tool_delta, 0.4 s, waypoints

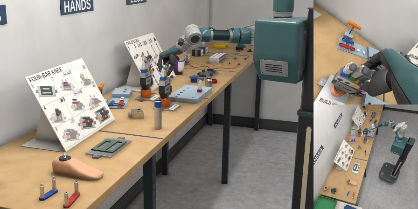R 40 460 2256, -12 99 2, -91 -12 39, 12, tips 15 33 124, 24 59 126, 6 60 125, -10 43 56, -22 42 51. Base. Camera 1408, 0 26 96, 100 0 0

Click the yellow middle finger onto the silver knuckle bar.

R499493528501500500488t501507498i500496498m500497499r500499500l501499502 B500500500
